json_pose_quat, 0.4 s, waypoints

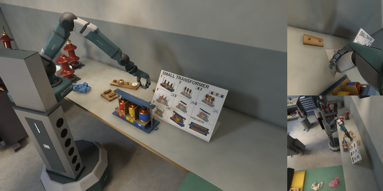R 273 -560 148, 0 -1 -100, 33 -94 1, 7, tips 16 36 124, 21 58 125, 3 59 126. Base. Camera -732 -925 814, 77 28 -57, 32 -95 -4
{"arm": {"position": [0.273, -0.560, 0.148], "rotation": [0.004, 0.986, 0.168, 0.001], "gripper": 0.007, "thumb": [0.016, 0.036, 0.124], "index": [0.021, 0.058, 0.125], "middle": [0.003, 0.059, 0.126]}, "base": [0.000, 0.000, 0.000]}

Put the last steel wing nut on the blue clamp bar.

{"arm": {"position": [0.183, -0.460, 0.208], "rotation": [-0.002, 0.994, 0.112, 0.001], "gripper": 0.000, "thumb": [0.017, 0.047, 0.120], "index": [0.021, 0.051, 0.123], "middle": [0.004, 0.053, 0.123]}}
